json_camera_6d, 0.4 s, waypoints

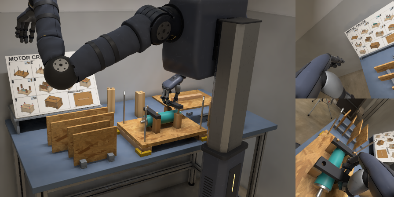R 113 19 1636, -4 93 37, -88 14 -46, 20, tips 14 27 124, 24 62 125, 6 63 125, -10 43 56, -22 42 51. L -395 -200 1185, -4 94 35, 69 28 -66, 96, tips 15 12 123, 21 -106 124, 4 -106 125, -13 -107 122, -28 -104 102. Base. Camera 737, 4 -94 -35
{"right": {"position": [0.113, 0.019, 1.636], "rotation": [0.478, 0.346, -0.808, -0.877, 0.145, -0.457], "gripper": 0.020, "thumb": [0.014, 0.027, 0.124], "index": [0.024, 0.062, 0.125], "middle": [0.006, 0.063, 0.125], "ring": [-0.010, 0.043, 0.056], "little": [-0.022, 0.042, 0.051]}, "left": {"position": [-0.395, -0.200, 1.185], "rotation": [0.719, -0.213, 0.661, 0.693, 0.279, -0.664], "gripper": 0.096, "thumb": [0.015, 0.012, 0.123], "index": [0.021, -0.106, 0.124], "middle": [0.004, -0.106, 0.125], "ring": [-0.013, -0.107, 0.122], "little": [-0.028, -0.104, 0.102]}, "base": [0.000, 0.000, 0.000]}

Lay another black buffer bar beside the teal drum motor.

{"right": {"position": [0.113, 0.024, 1.638], "rotation": [0.478, 0.347, -0.807, -0.878, 0.145, -0.457], "gripper": 0.006, "thumb": [0.018, 0.050, 0.117], "index": [0.023, 0.052, 0.122], "middle": [0.006, 0.050, 0.120], "ring": [-0.011, 0.043, 0.056], "little": [-0.022, 0.042, 0.051]}, "left": {"position": [-0.395, -0.200, 1.184], "rotation": [0.719, -0.213, 0.661, 0.693, 0.279, -0.664], "gripper": 0.096, "thumb": [0.015, 0.012, 0.123], "index": [0.021, -0.106, 0.124], "middle": [0.004, -0.106, 0.125], "ring": [-0.013, -0.107, 0.122], "little": [-0.028, -0.104, 0.102]}, "base": [0.000, 0.000, 0.000]}
